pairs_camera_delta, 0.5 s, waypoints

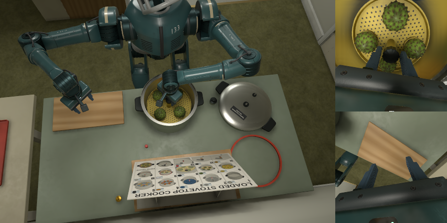R -359 -30 1006, -1 34 94, -63 73 -27, 68. L 7 -55 1113, -2 34 94, -72 -66 22, 43. Base. Camera 1962, 1 -34 -94

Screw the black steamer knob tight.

R: position x=+0 y=+0 z=+0 rotation rx=-0.3 ry=+0.3 rz=+0.0 | L: position x=+0 y=+0 z=+0 rotation rx=+1.1 ry=-22.3 rz=-63.3 | base forward=+0 left=+0 turn_left=+0.0
